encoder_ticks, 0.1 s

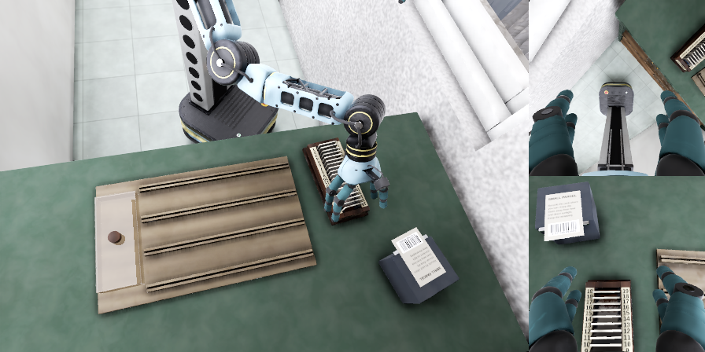R joints 50 31 -24 63 15 -79 134, 671 -442 105, 43 -36 -82, -65 -76 0, 106, tips 19 -61 131, 19 61 131, -19 61 131, -19 -61 131. L joints 120 6 -99 65 -61 98 -32, 494 -4 335, 0 0 -100, 0 -100 0, 112, tips 19 66 131, 19 -66 131, -19 -66 131, -19 66 131. Torso joints 679. Base. Camera 556 -771 759, -14 38 -92, 84 54 10
2617,2397,1776,2760,2221,1147,3575,106,19,-61,131,19,61,131,-19,61,131,-19,-61,131,3413,2118,917,2784,1359,3159,1684,112,19,66,131,19,-66,131,-19,-66,131,-19,66,131,679,0,0,2048

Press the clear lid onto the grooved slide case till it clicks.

2522,2482,1840,2873,2281,1109,3552,106,19,-61,131,19,61,131,-19,61,131,-19,-61,131,3414,2118,917,2784,1359,3159,1685,112,19,66,131,19,-66,131,-19,-66,131,-19,66,131,679,0,0,2048
